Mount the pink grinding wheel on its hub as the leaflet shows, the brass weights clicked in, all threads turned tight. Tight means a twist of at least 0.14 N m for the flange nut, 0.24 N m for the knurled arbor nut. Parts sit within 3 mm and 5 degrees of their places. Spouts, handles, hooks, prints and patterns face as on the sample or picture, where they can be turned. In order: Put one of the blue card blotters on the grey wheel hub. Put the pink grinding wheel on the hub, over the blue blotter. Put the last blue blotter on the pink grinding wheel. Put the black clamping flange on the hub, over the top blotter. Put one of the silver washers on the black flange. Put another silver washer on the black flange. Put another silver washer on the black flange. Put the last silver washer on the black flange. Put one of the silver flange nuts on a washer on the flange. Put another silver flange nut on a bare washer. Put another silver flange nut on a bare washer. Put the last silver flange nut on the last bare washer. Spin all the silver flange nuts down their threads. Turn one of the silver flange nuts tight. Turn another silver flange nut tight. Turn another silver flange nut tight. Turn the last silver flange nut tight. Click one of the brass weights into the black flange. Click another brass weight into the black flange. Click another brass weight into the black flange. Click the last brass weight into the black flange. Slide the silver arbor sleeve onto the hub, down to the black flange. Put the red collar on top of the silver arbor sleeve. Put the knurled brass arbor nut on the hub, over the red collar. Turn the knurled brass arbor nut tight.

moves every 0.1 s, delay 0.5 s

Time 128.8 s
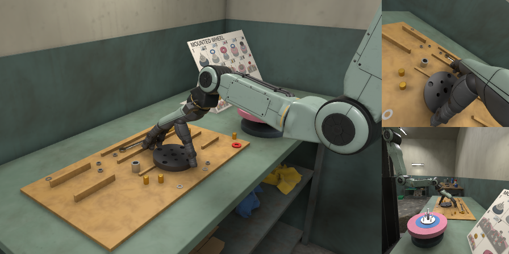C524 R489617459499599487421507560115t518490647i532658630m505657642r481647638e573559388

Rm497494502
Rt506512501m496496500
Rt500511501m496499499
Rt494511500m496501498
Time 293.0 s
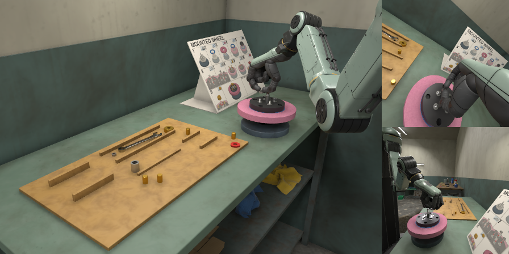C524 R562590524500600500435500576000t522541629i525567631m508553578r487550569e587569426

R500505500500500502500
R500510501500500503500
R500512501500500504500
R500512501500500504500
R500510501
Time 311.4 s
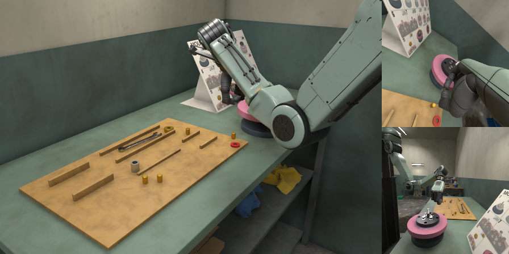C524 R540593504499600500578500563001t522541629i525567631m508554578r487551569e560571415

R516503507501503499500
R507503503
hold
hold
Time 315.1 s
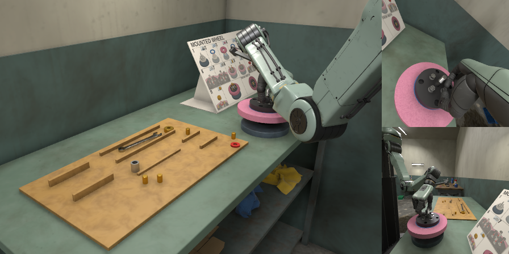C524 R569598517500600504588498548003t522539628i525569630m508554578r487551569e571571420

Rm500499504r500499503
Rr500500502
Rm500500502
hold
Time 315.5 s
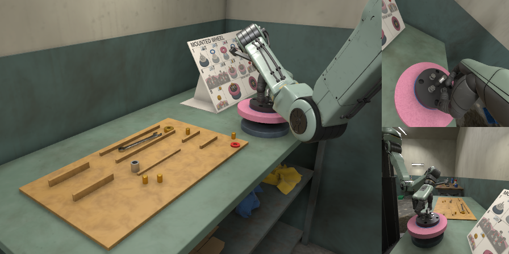C524 R569598517500600504588498548008t522536628i524576630m508553584r487549575e571571420

hold
R500495500t500497500i499503500
R500489500500499500500
R501484502500496500500
R502483504500494499500i500501500
R502489503500496499500
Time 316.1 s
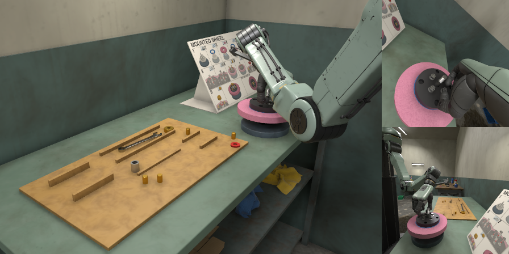C524 R569598517500600504588498547008t522537628i524576631m508552590r487549579e571571420

hold
hold
hold
R503498505500493500500t500496501i500503500
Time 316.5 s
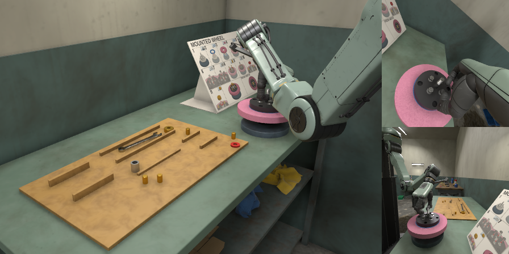C524 R569593518500600504587498550012t522534628i523579631m508553590r487549579e571570421

R506496510500485500500t500493501i499507500
R507496511499483500500t500490502i499510500
R507496511500484499500t499489504i498511504
R506495512500484499500t497489510i497510510
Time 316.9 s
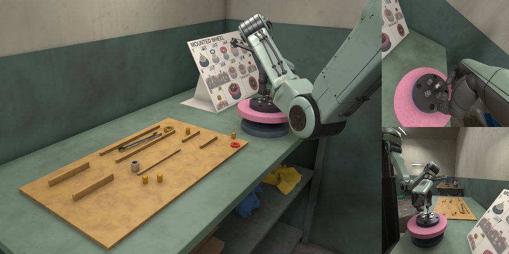C524 R570591518501600504585497553012t522534628i523579631m508553590r487549579e571570422

R506496511500484499500t496490514i498509514
R506496511501483500500t499491514i499509514
R507496511501483500500t502490509i500507508
R507495511500484499500t502490504i500510504
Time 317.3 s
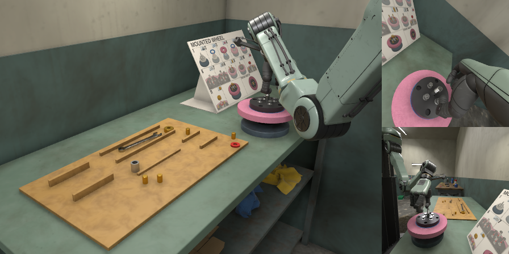C524 R572589522500600503572497569025t522525630i522587631m508553590r487549579e574571422

R506495511500485499500t502493501
R505497509500487500500t501495501
R504498506501491500500t500498500
R502499503501496500500t498499500
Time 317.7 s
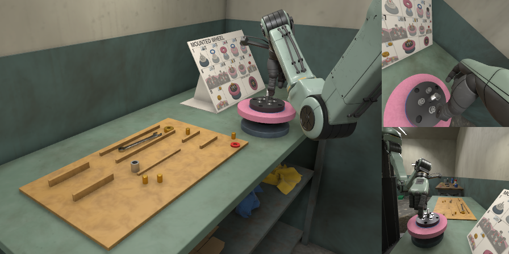C524 R575587528501600503552497586046t519512646i520601648m508553590r487549579e577571422

R500499501
hold
R500500500500500500500
hold
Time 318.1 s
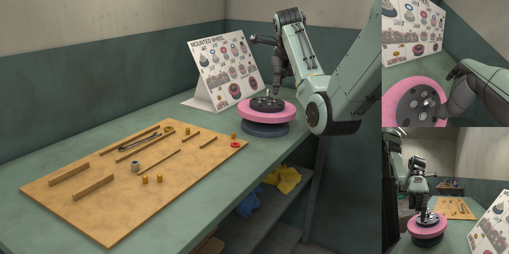C524 R577586532501600503533497594058t521504649i520610650m508553590r487549579e581570425

hold
R500505499
R500510499
R500515500
R500518500
R500515500
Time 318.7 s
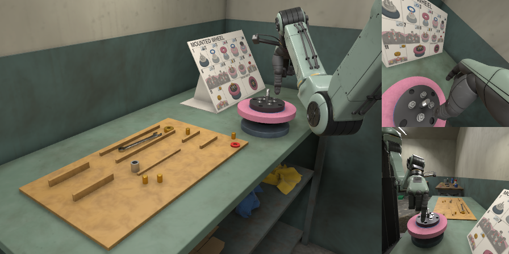C524 R578585533501600504530496595059t520503649i520610650m508553590r487549579e582570425

R500508500
R500503500
hold
hold
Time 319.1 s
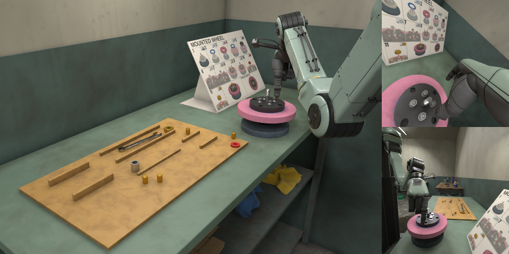C524 R578589532501600504530496595059t520503649i520610650m508553590r487549579e582571423

hold
hold
hold
hold
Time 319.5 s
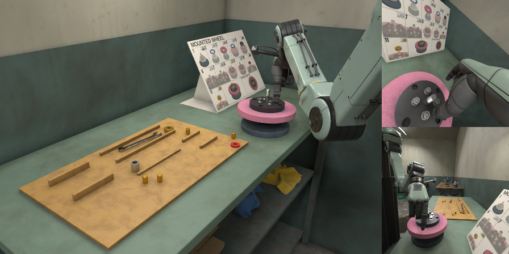C524 R578594532501600504530496595059t520503649i520610650m508553590r487549579e582572422

R493501500
R488501499500499500500
R491500494
R496500489
R494500488t503496500
R489501490t504493500
R486501497t505492500
R485500504t508494500
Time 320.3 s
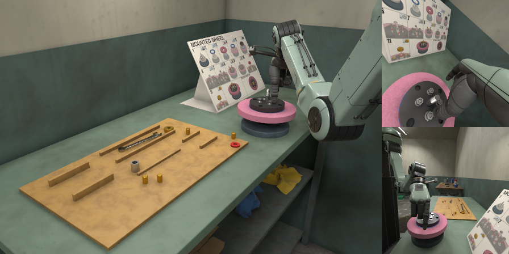C524 R576594532501600504529496596058t518503649i520610650m508553590r487549579e581572422

R489500511t508499500
R495500514t506503500
R495499511t502503500
R491499507t499503500
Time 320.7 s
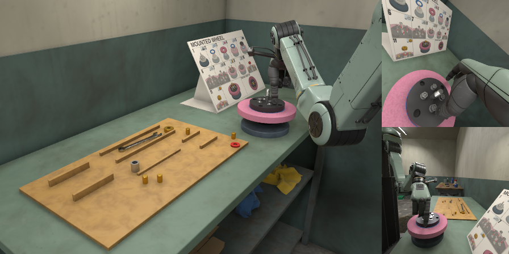C524 R574594528501600504529496596057t514505649i520610650m508553590r487549579e581574418

R486499503t497503500
R485500501t499503501
R487500506t502504501
R491500511t503505501
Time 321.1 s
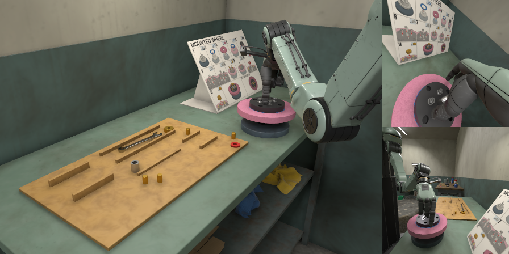C524 R569594531501600504529496596063t522498648i520610650m508553590r487549579e579572422

R498500513t503507501
R505499513t502508501
R511499508t499507501
R514500504
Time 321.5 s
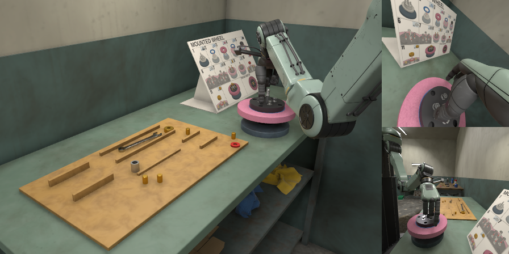C524 R565594533501600504529496596062t517500648i520610650m508553590r487549579e577570423

R513500506t496501500
R509500510t496500499
R504501513t498498499
R502500513t498500500
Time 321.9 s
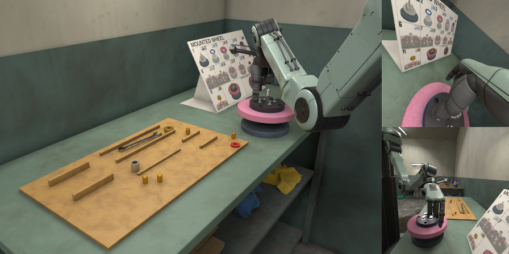C524 R562594538501600504529496596059t522503649i520610650m508553590r487549579e575567427

R505499512
R510500509
R514500503
R515500497t495502500
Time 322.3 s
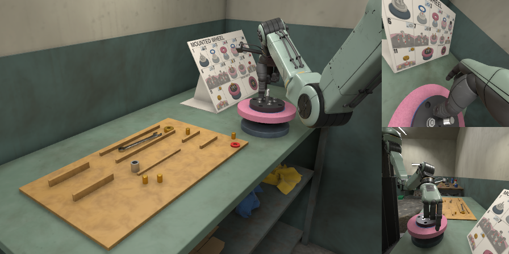C524 R567594541501600504529496596058t520504649i520610650m508553590r487549579e577566430

R511500490t491500499
R507500486t492497499
R507501486t495494499
R509500489t499494499
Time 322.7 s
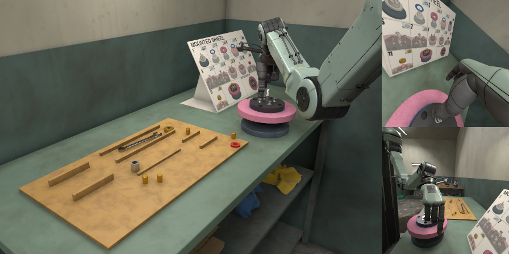C524 R568594546501600504529496596060t522502649i520610650m508553590r487549579e578563433

R512500495t502497500
R515501498t500496500
R514501494
R510500489t495495499
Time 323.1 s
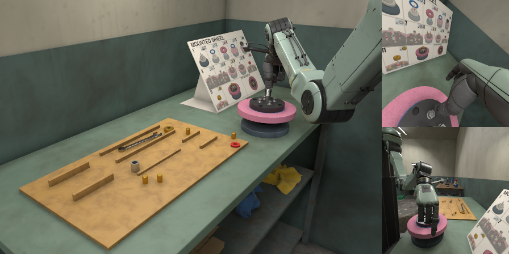C524 R574594544501600504529496595054t517508649i520610650m508553590r487549579e580566431

R502501485t496493499
R495501485t497490499
R488500491t501491499
R486500496t503495499
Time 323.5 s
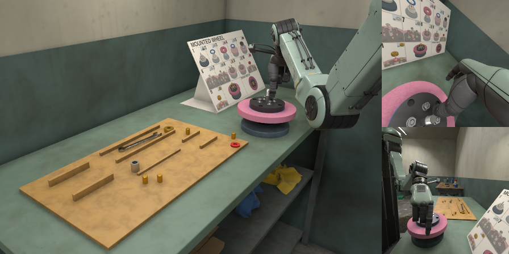C524 R578594541501600504529496595056t522506649i520610650m508553590r487549579e582568428

R495501494
R503501491t503501500
R505500493t502503501
R502499497t501504501
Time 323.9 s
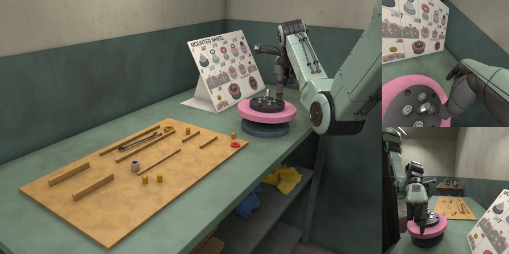C524 R580594536501600504529496596059t515503648i520610650m508553590r487549579e583570424

hold
hold
hold
hold
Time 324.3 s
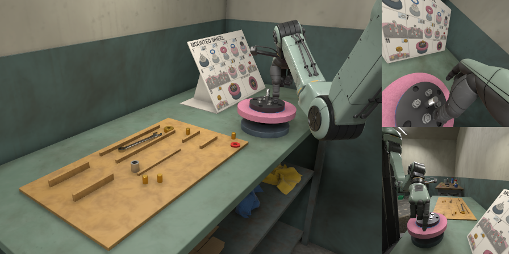C524 R577594533501600504529496596063t518498648i520610650m508553590r487549579e582572422

hold
R493500500
R488500499
R491500494
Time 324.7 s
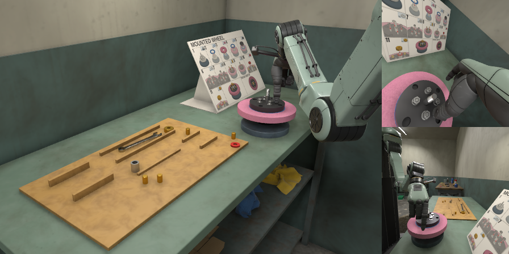C524 R578594532501600504529496596060t520502649i520610650m508553590r487549579e582572421

R496500489
R494500488t503497500
R489500491t504496500
R486501498t506495500
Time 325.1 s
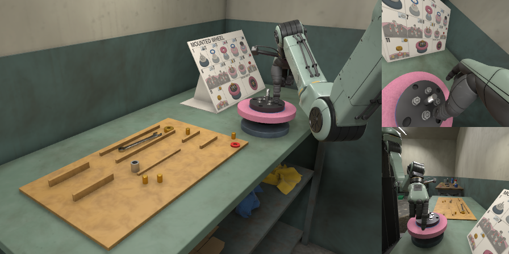C524 R577594532501600504529496596060t520502649i520610650m508553590r487549579e582572422

R485500504
R490499510t508501501
R496500514t505504501
R495500512
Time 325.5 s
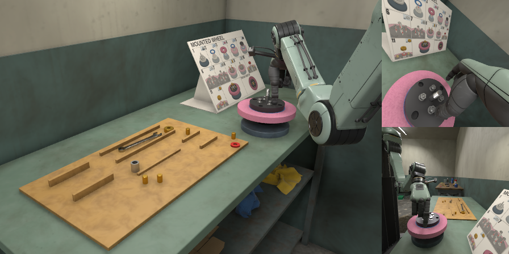C524 R575594529501600504529496596056t516506649i520610650m508553590r487549579e581573419

R490500508t498502500
R486500504t497502500
R485499501
R487499505t504503500
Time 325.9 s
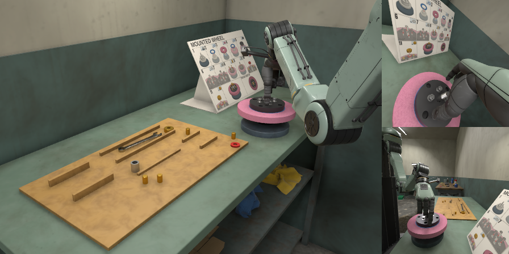C524 R569594530501600504529496596063t522499648i520610650m508553590r487549579e579572420

R491500510t505505501
R498500513
R505500513t502507501
R511500508t499506500
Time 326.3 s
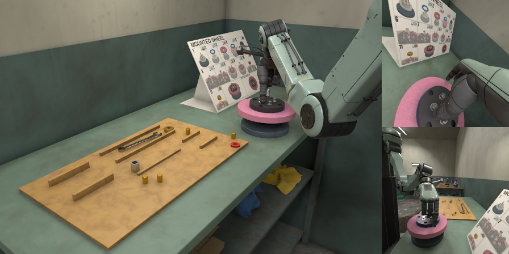C524 R566594534501600503529496596061t516500648i520610650m508553590r487549579e577570423

R514500504t498504500
R512500506t496502500
R509500510t495500500
R504500513t498498500
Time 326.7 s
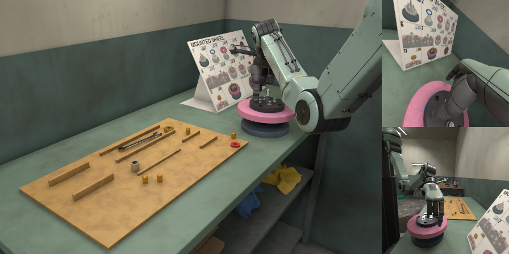C524 R562594537501600504529496596062t522500649i520610650m508553590r487549579e575568426

R502500513t498499500
R506500512t497500500
R510500508t496501500
R513499502
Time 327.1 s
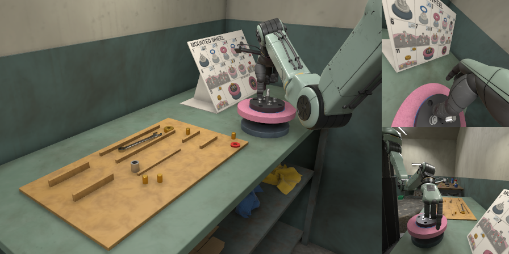C524 R566594540501600504529496596056t522506649i520610650m508553590r487549579e577567429

R514500496t493501499
R512500491t490500499
R508500486t490496499
R508501486t495493499
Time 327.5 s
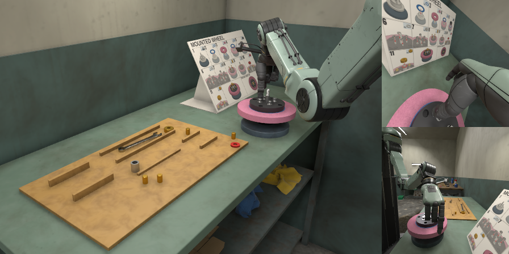C524 R568594546501600504529496596060t522502649i520610650m508553590r487549579e577564433

R510500489t500495500
R512500495t503499500
R514501497t501497500
R513501494t497496500
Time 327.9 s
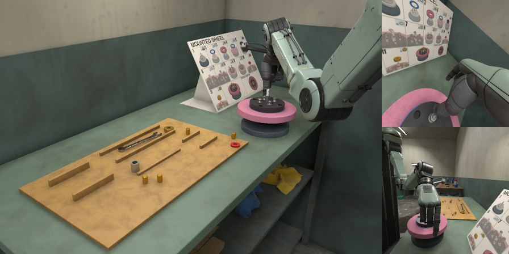C524 R573594545501600504530496595053t519509649i520610650m508553590r487549579e579565432

R510500489
R502501485t495493499
R495501485t496490499
R488501490t499488498
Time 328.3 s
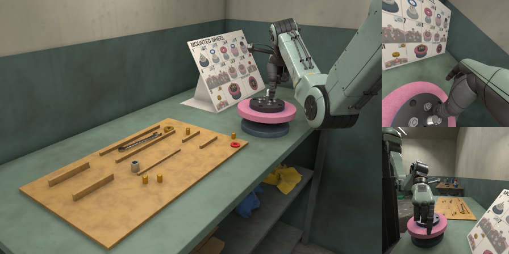C524 R576594541501600504529496595057t522505649i520610650m508553590r487549579e581567428

R486501495t502492499
R494500494t503497500
R503500491t503501500
R505500493t502505501
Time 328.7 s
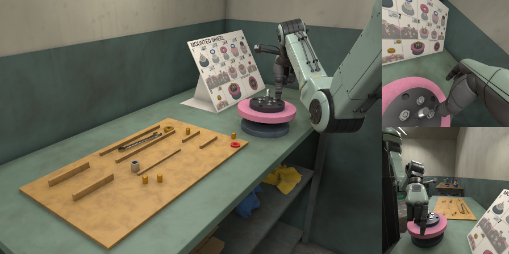C524 R581594538501600504530496595052t518509649i520610650m508553590r487549579e583570425

hold
hold
R499501500t500502500
hold
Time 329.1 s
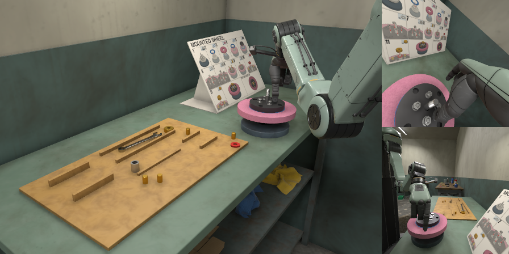C524 R577594534501600504529496596065t517497648i520610650m508553590r487549579e582571423

hold
hold
hold
R493500500
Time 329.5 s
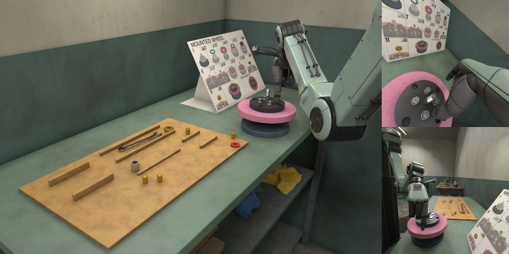C524 R578594532501600504529496596061t519501649i520610650m508553590r487549579e582572421

R488500500
R491500495
R496500489
R494500488t504497500
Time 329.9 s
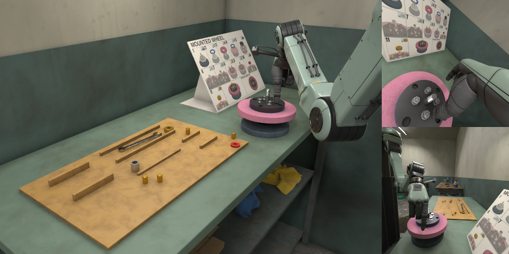C524 R578594532501600504529496596059t519503649i520610650m508553590r487549579e582572421

R490500491t504496500
R486500497t506495500
R485500504t507496500
R490500510t508500501
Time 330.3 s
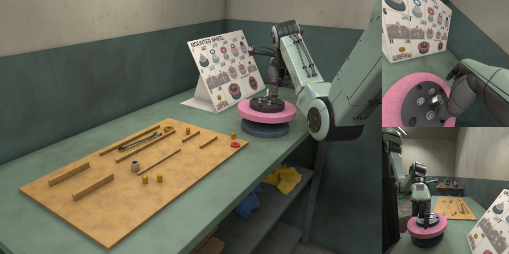C524 R575594532501600504529496596056t517505649i520610650m508553590r487549579e581572421

R495499514t506503501
R494499512t502504501
R490500508t499503500
R487500504t497502500
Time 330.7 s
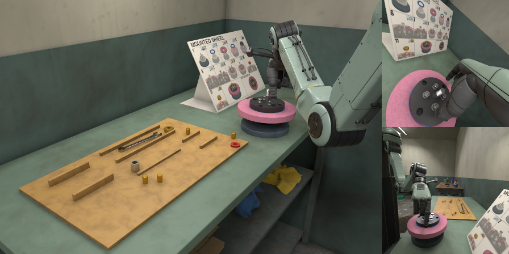C524 R572594528501600504529496596061t515500648i520610650m508553590r487549579e580574418

R485499502t499503500
R487499505
R491500510t503505501
R498500513t503507501
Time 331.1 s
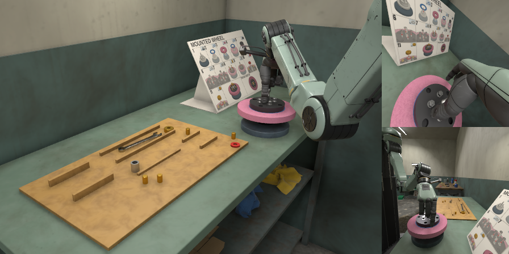C524 R568594533501600504529496596061t523501649i520610650m508553590r487549579e578571422

R505499513t502508501
R512500508t500508500
R514500504t498504500
R512500506t496502500
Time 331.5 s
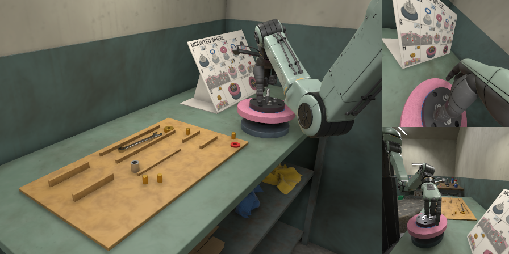C524 R563594534501600504529496596064t517498648i520610650m508553590r487549579e576570424

R509500510t496499500
R504500513t498497500
R502500513
R506500512t497500500
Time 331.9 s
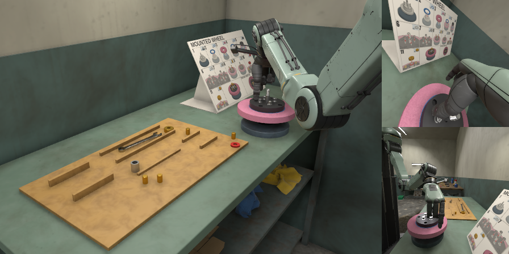C524 R564594539501600504529496596056t524505649i520610650m508553590r487549579e576567428

R511500509
R514500502t495501500
R514500496
R511500490t490500499
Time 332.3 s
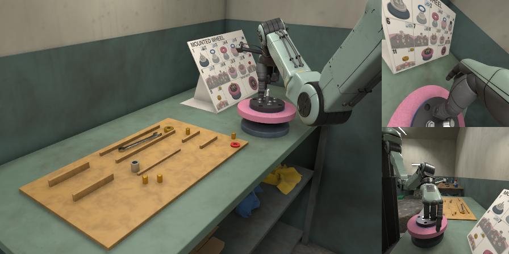C524 R567594543501600504529496596058t521503649i520610650m508553590r487549579e577565431

R508500486t490496499
R508501486t494493499
R510500489t498494499
R512500495t502498500
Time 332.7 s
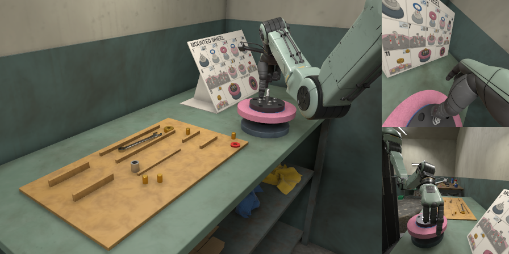C524 R570594547501600504530496595058t526503649i520610650m508553590r487549579e578564433

R514501497t500496500
R513501493t499494499
R509500488
R502501486t498492499
